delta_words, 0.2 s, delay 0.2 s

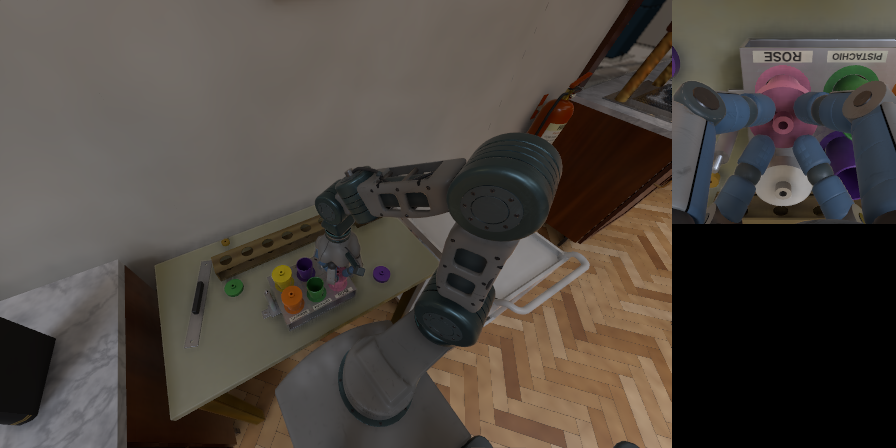R 5 622 370, 0 100 0, -96 0 28, 26, tips 0 -22 157, 23 0 158, 0 23 158, -24 0 158. Base. Camera 752, 0 76 65, 100 0 0

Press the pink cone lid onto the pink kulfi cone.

R down 6 close 2t500500500i499500500m500499500r501500500 B500500500
